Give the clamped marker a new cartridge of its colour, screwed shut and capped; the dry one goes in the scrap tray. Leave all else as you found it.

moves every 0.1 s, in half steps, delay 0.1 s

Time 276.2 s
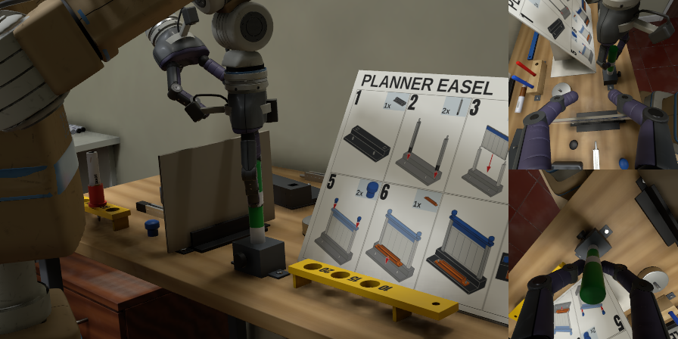C513 R494576534500600500519500598015t500483645i500515645e496488482 L481549568548570448423506437040t500528646i500472646e412487646

R500502496500604500500
R500502496500566500500
R500502496500526500500
hold
hold
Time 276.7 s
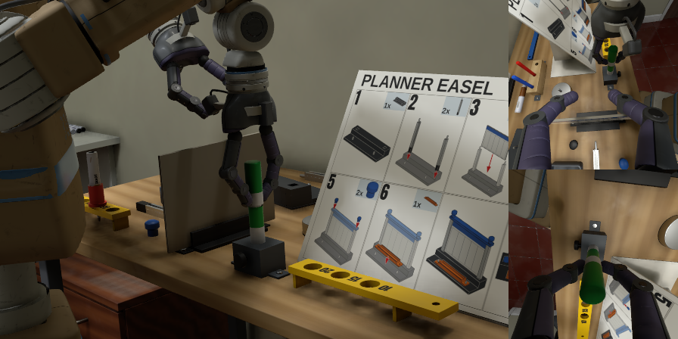C513 R494576534500600500571500570015t500483645i500515645e497490482 L481549568548570448423506437040t500528646i500472646e412488645

Rt500518492i500472486
R498502497500496500500t500499500i500499500
Rt500498500i500502500
R499502498500488500500t500496500i500503500
R499500498500450500500t500494500i500506500e493488504
R498498497500412500500t500493501i500508501
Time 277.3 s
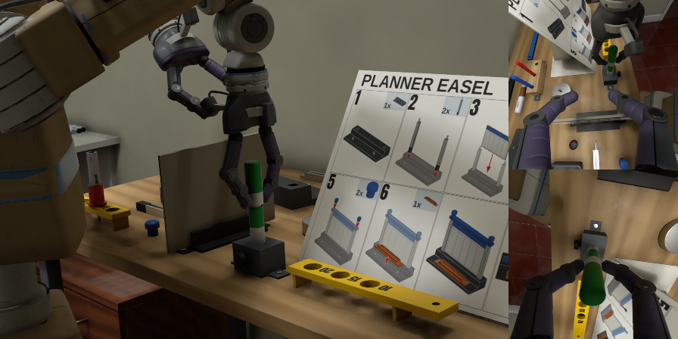C513 R494577534500600500565500576022t500479645i500518645e497490482 L481549568548570448423506437040t500528646i500472646e412488646

R498496497500392500500t500495501i500506501
R499498498500390500500t500498501
R499498498502392499500e487480501
R498496497500390500500
R498496497500390500500
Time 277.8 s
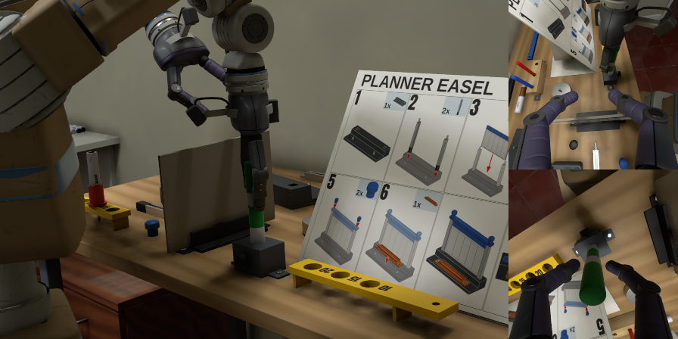C513 R494577534500600500471500596034t500474646i500525646e494485482 L481549568548570447423506437040t500528646i500472646e412488646

R499496498500392500500
R499498498500390500500e483480506
R498498497500390500500
R498496497500390500500
R499496498500388500500
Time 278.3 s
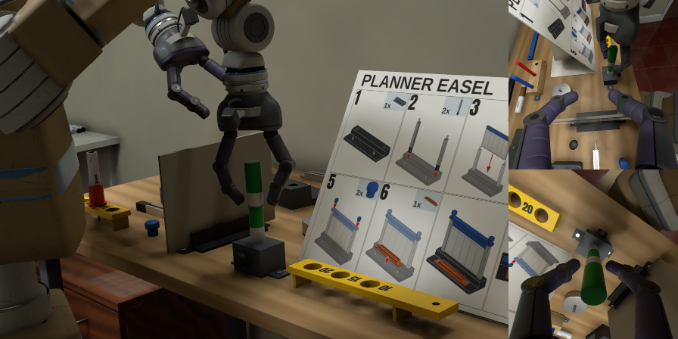C513 R494577534500600500403500525034t500474646i500525646e490480483 L481549568548570448423506437040t500528646i500472646e412488646

R499498498500388500500e482484509
R499498498500390500500
R498498497500392500500
R498498497500390500500e493496504
R499496498500392500500
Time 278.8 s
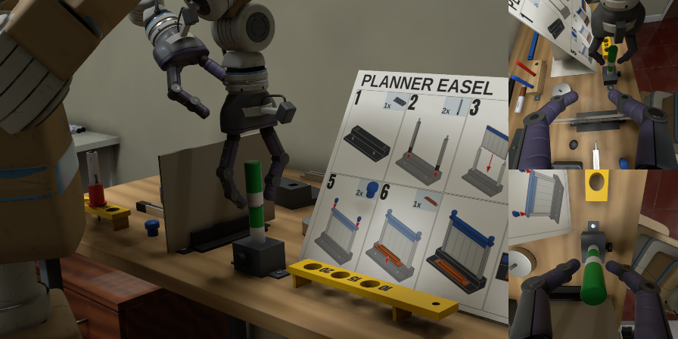C513 R494577534500600500430500429034t500474646i500525646e485475485 L481549568548570448423506437040t500528646i500472646e412488646

R499496498500392500500e498500501
R499496498500388500500e504504500
R498498497500388500500
R498498497500390500500e503502501
R499498498500390500500
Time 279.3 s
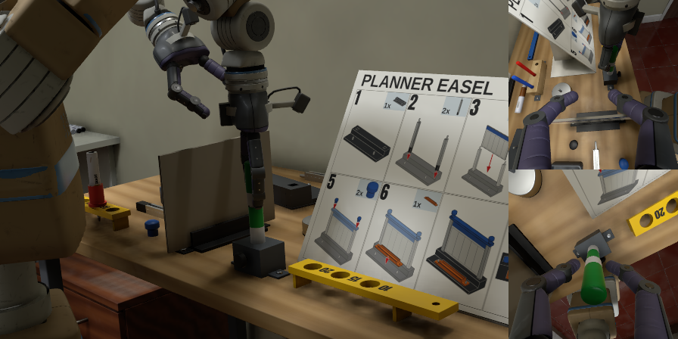C513 R494576534500600499524499403034t500474646i500525646e484474486 L481549568548570448423506437040t500528646i500472646e412487646

R499498498501390502500e504504500
R499496498500388500500e506506499
R499496498500390500500
R501498497500388500500e503502501
R498498497500390500500
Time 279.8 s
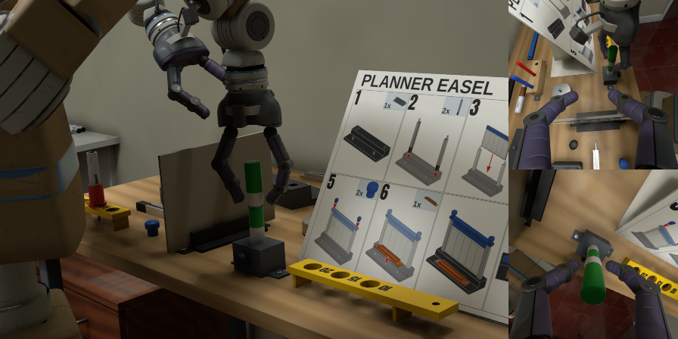C513 R494576534500600499596500472034t500474646i500525646e484474486 L481549568548570448423506437040t500528646i500472646e412488646

R498498497500400500500
R498498497500434500500
R499498498500476500500
hold
hold
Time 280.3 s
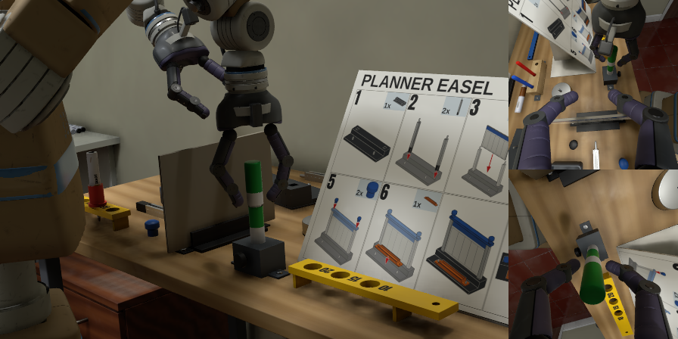C513 R494576534500600500595500530034t500474646i500525646e482473486 L481549568548570448423506437040t500528646i500472646e412487646

R498496497500502500500t500506500i500495500
R498496497500504500500
R498498497500506500500t500506500
Rt500506500i500495500
R499498498502504499500t500506500i500495500
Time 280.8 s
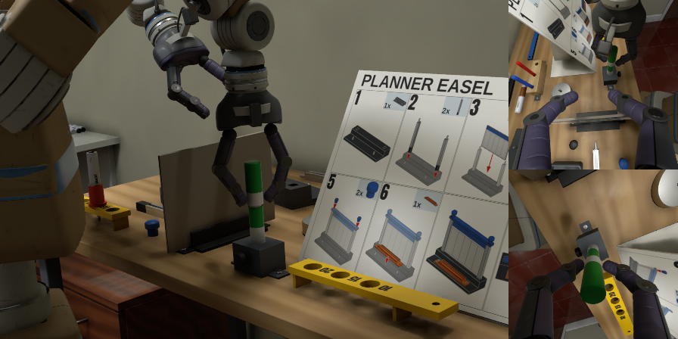C513 R494576534500600499596500527023t500480646i500520646e483473486 L481549568548570448423506437040t500528646i500472646e412487646

R499498498502512499500t500501499
R499498498500550500500t500503499i500499500
R499498498500588500500t500517493i500479491
R499498498500606500500t500530484i500461476
R501498497502610499500t500537476i500451462
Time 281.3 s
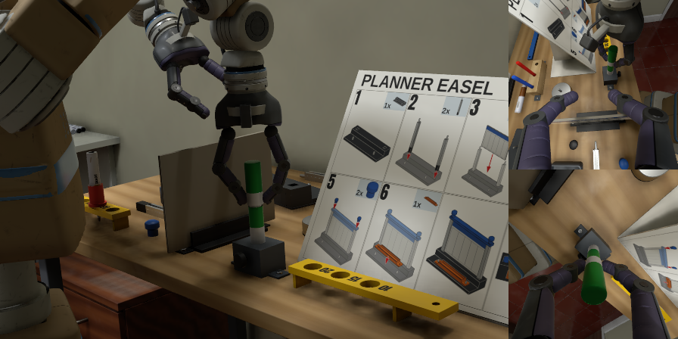C513 R493576534500600499598500482017t500483646i500517646e485475485 L481549568548570448423506437040t500528646i500472646e412487646

R501498497502610499500i500452464
R500496496500610500500t500536477
R500496496500608500500
R500496496500610500500
R500496496500610500500
